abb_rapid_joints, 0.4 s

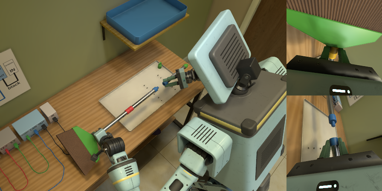R joints 51 43 -50 125 33 -36 130, 483 -60 157, 59 72 -36, 51 0 86, 26. L joints 8 61 18 123 49 -59 113, 486 458 168, 74 -3 -67, 67 0 74, 26. Torso joints 428. Base. Camera -15 726 1285, 38 -45 -81, -71 -71 6
T_ROB_R: MoveAbsJ [51.1,43.2,-49.7,125.1,33.2,-35.6,130.1], vmax, fine, tool0;
T_ROB_R: g_MoveTo 25.5;
T_ROB_L: MoveAbsJ [8.3,60.7,17.6,122.9,49.4,-59.4,112.7], vmax, fine, tool0;
T_ROB_L: g_MoveTo 25.8;
Set_torso [427.5];
Set_base [0.0,0.0,0.0];

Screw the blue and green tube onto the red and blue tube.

T_ROB_R: MoveAbsJ [44.9,37.0,-48.1,126.0,15.4,-33.4,129.5], vmax, fine, tool0;
T_ROB_R: g_MoveTo 0.0;
T_ROB_L: MoveAbsJ [8.2,60.7,17.8,123.1,49.5,-59.4,112.8], vmax, fine, tool0;
T_ROB_L: g_MoveTo 0.0;
Set_base [0.0,0.1,0.0];
